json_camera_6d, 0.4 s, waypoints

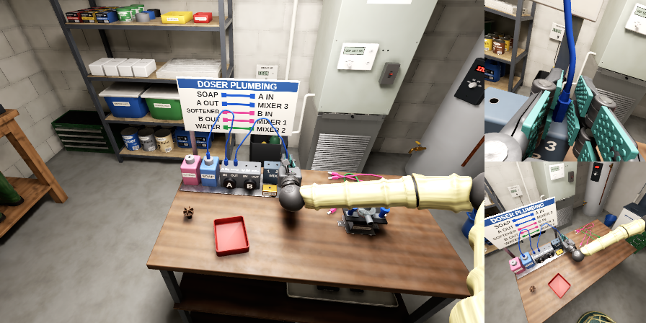R 183 -1 960, 9 -52 85, 100 5 -7, 17. Camera 731, 0 -78 -63
{"arm": {"position": [0.183, -0.001, 0.960], "rotation": [0.011, -0.852, -0.524, 0.996, 0.055, -0.068], "gripper": 0.017}}

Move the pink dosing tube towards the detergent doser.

{"arm": {"position": [0.183, -0.003, 0.959], "rotation": [0.012, -0.855, -0.518, 0.996, 0.054, -0.068], "gripper": 0.030}}
